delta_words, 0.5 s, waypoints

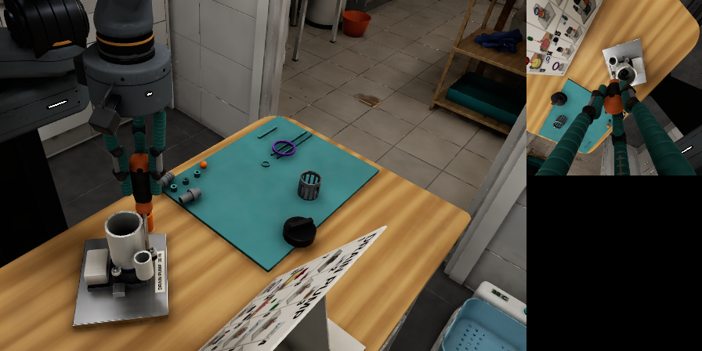R -142 440 478, -1 100 -3, -79 -2 -61, 31. Base. Camera 672, 5 65 75, 100 -8 0

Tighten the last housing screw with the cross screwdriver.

R right 1 up 7 ccw 41 tipleft 1 close 12 B500500500
